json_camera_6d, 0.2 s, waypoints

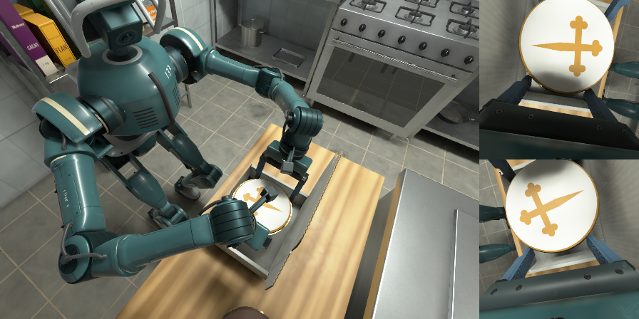R 18 167 544, 14 32 94, 83 48 -29, 102. L 99 74 616, -22 76 61, -82 -49 30, 102. Base. Camera 1458, 5 -57 -82
{"right": {"position": [0.018, 0.167, 0.544], "rotation": [0.546, -0.815, 0.194, 0.825, 0.483, -0.292], "gripper": 0.102}, "left": {"position": [0.099, 0.074, 0.616], "rotation": [-0.529, 0.435, -0.729, -0.819, -0.488, 0.303], "gripper": 0.102}, "base": [0.000, 0.000, 0.000]}

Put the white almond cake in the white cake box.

{"right": {"position": [0.020, 0.169, 0.548], "rotation": [0.545, -0.818, 0.185, 0.824, 0.482, -0.297], "gripper": 0.101}, "left": {"position": [0.097, 0.078, 0.618], "rotation": [-0.531, 0.424, -0.734, -0.817, -0.488, 0.308], "gripper": 0.101}, "base": [0.000, 0.000, 0.000]}
